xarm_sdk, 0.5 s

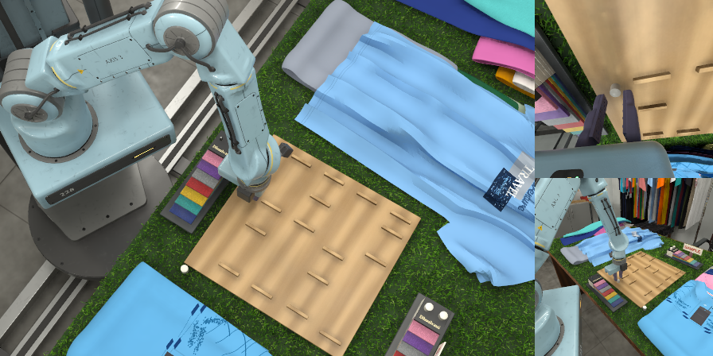R 384 292 799, 1 0 -100, 89 46 1, 24. Base. Camera 849 3 2179, -32 22 -92, 52 85 2
arm.set_servo_cartesian([383.5, 292.4, 799.5, 179.6, 0.1, 117.2])
arm.set_gripper_position(287)
base.move(0.0, 0.0, 0.0)

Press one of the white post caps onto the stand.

arm.set_servo_cartesian([380.9, 290.8, 783.2, 179.5, 0.0, 117.2])
arm.set_gripper_position(0)
